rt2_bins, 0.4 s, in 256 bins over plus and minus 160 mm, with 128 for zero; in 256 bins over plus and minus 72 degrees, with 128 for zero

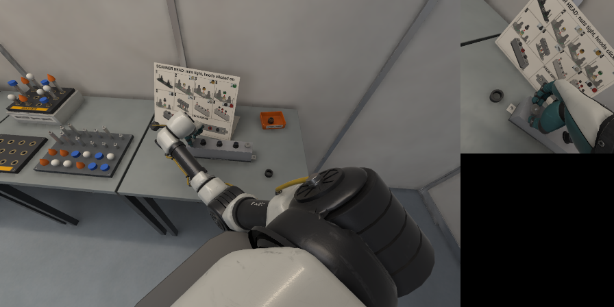R 570 -286 913, -1 -1 -100, 75 -66 0, 28, tips 15 25 125, 24 68 125, 7 68 125, -10 41 59, -22 40 54. Base. Head -41 53. Camera 48 -52 1539, 45 -40 -80, -66 -75 0

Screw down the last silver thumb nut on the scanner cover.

0 128 128 128 129 129 205 180 128 128 128 128 128 128 128 128 128 128 128 132 128 128 129 128 128 128 128 128
